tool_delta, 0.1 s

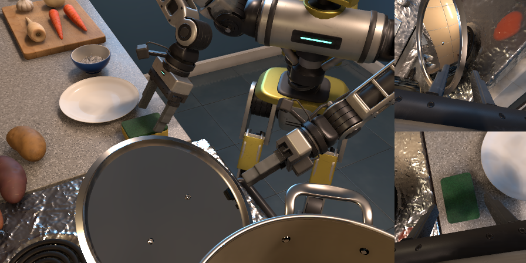R -87 584 737, -44 87 -22, -45 0 89, 86. L 120 576 540, -83 45 -33, 21 80 56, 40. Camera 638, 2 65 76, 100 -3 0

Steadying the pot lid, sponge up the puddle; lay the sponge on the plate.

R500500523500500500500 L500500524500500500500
